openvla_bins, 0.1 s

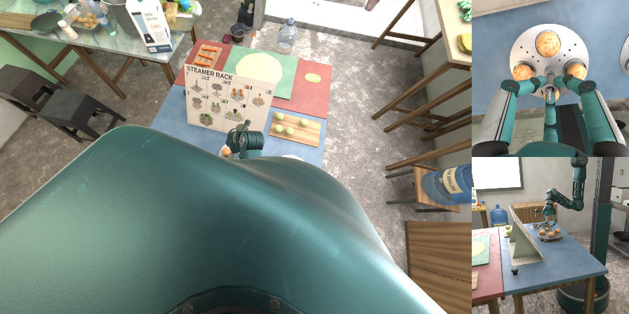R 9 -22 744, 0 36 93, 57 77 -29, 17, tips 0 -17 152, 13 8 152, -15 9 152. Base. Head 37 70. Camera 793, 0 -35 -94

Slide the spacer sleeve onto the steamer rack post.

127 129 132 128 128 128 3 128 128 128 128 128 128 128 128 128 128 128 128 128 128
